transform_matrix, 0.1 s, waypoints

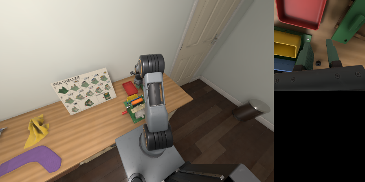R 518 -159 114, 0 1 -100, 44 -90 -1, 30. Base. Camera 7 131 756, 56 -29 -78, -46 -89 0
matrix: 0.897 0.441 -0.004 0.518 0.441 -0.897 0.006 -0.159 -0.001 -0.007 -1.000 0.114; gripper: 0.030
base: 0.000 0.000 0.000

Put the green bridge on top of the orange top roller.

matrix: 0.963 0.268 0.004 0.534 0.268 -0.963 0.002 -0.185 0.005 -0.001 -1.000 0.103
